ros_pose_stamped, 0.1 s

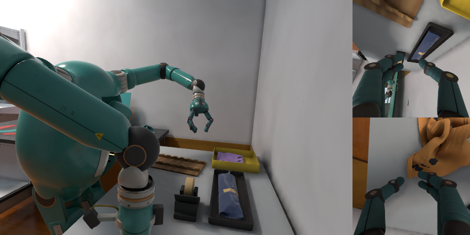R 396 -505 74, -1 0 -100, -35 94 0, 28, tips 0 -24 146, 12 21 147, -12 22 146. L 467 170 204, 14 -60 -79, 98 22 1, 32, tips 0 25 146, 12 -24 147, -12 -24 147. Base. Camera 509 -841 420, -15 97 -17, 99 16 5
right_pose: {position: {x: 0.3959, y: -0.5054, z: 0.0736}, orientation: {x: 0.176, y: -0.984, z: -0.002, w: 0.002}}
right_gripper: {position: 0.0283}
right_thumb: {thumb_x: 0.0000, thumb_y: -0.0235, thumb_z: 0.1457}
right_index: {index_x: 0.0115, index_y: 0.0215, index_z: 0.1467}
right_middle: {middle_x: -0.0115, middle_y: 0.0223, middle_z: 0.1463}
left_pose: {position: {x: 0.4669, y: 0.1699, z: 0.2042}, orientation: {x: 0.593, y: 0.737, z: -0.199, w: 0.256}}
left_gripper: {position: 0.0319}
left_thumb: {thumb_x: 0.0000, thumb_y: 0.0250, thumb_z: 0.1458}
left_index: {index_x: 0.0115, index_y: -0.0239, index_z: 0.1467}
left_middle: {middle_x: -0.0115, middle_y: -0.0242, middle_z: 0.1469}
base: {forward: 0.0000, left: 0.0000, turn_left: 0.000}

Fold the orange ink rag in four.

right_pose: {position: {x: 0.3958, y: -0.5054, z: 0.0704}, orientation: {x: 0.176, y: -0.984, z: -0.002, w: 0.002}}
right_gripper: {position: 0.0220}
right_thumb: {thumb_x: 0.0000, thumb_y: -0.0201, thumb_z: 0.1452}
right_index: {index_x: 0.0115, index_y: 0.0195, index_z: 0.1462}
right_middle: {middle_x: -0.0115, middle_y: 0.0203, middle_z: 0.1463}
left_pose: {position: {x: 0.4670, y: 0.1701, z: 0.2040}, orientation: {x: 0.593, y: 0.737, z: -0.199, w: 0.256}}
left_gripper: {position: 0.0320}
left_thumb: {thumb_x: 0.0000, thumb_y: 0.0251, thumb_z: 0.1457}
left_index: {index_x: 0.0115, index_y: -0.0240, index_z: 0.1466}
left_middle: {middle_x: -0.0115, middle_y: -0.0238, middle_z: 0.1468}
base: {forward: -0.0001, left: 0.0000, turn_left: 0.000}
